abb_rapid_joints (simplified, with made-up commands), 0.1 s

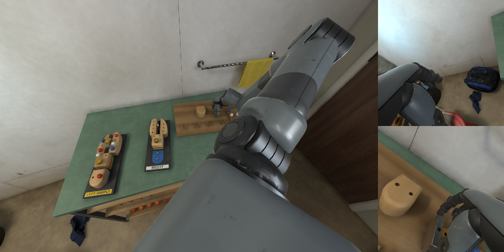R joints 39 116 -107 100 -12 -13 149, 332 -659 48, 0 0 -100, 67 -74 0, 41, tips 17 7 123, 27 86 125, 6 44 75, -13 40 67. L joints -10 63 45 133 75 -98 20, 414 443 356, 0 0 -100, -100 0 0, 96, tips 17 13 122, 29 -106 123, 6 -107 125, -18 -107 121. Torso joints 658. Base. Head -52 50. Camera 97 -61 629, 39 -51 -77, -79 -61 0
T_ROB_R: MoveAbsJ [38.7,116.3,-106.8,100.2,-12.4,-12.6,149.2], v10, fine, tool0;
T_ROB_R: g_MoveTo 41.1;
T_ROB_R: Set_thumb [16.9,7.1,123.5];
T_ROB_R: Set_index [27.1,85.7,125.2];
T_ROB_R: Set_middle [5.6,43.8,75.1];
T_ROB_R: Set_ring [-13.1,40.3,66.8];
T_ROB_L: MoveAbsJ [-9.8,62.9,44.8,132.6,75.0,-98.2,19.9], v10, fine, tool0;
T_ROB_L: g_MoveTo 96.0;
T_ROB_L: Set_thumb [16.9,12.7,121.9];
T_ROB_L: Set_index [29.1,-106.0,123.5];
T_ROB_L: Set_middle [5.6,-107.0,124.6];
T_ROB_L: Set_ring [-18.0,-107.0,121.0];
Set_torso [658.4];
Set_base [0.0,0.0,0.0];
Set_head [-52.2,50.0];

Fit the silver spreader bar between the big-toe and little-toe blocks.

T_ROB_R: g_MoveTo 35.8;
T_ROB_R: Set_thumb [16.9,11.1,123.5];
T_ROB_R: Set_index [27.1,81.7,125.2];
T_ROB_R: Set_middle [5.6,43.8,75.9];
T_ROB_R: Set_ring [-13.1,40.1,67.4];
